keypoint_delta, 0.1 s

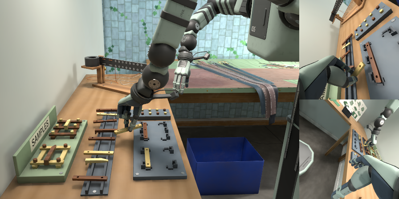R 144 331 1063, 1 100 0, -38 1 -92, 81, tips 13 -10 103, 18 89 104, 3 90 105, -11 90 102. L -63 349 734, -17 98 -12, 61 1 -79, 3, tips 12 -27 105, 13 -47 106, 6 -37 58, -9 -35 52. Base. Camera 399, 0 34 94, 100 -1 0

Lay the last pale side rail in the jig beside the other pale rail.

R500500500 L516500485504499498505499488t500494499i501506498m500500500r500500500 B500500500
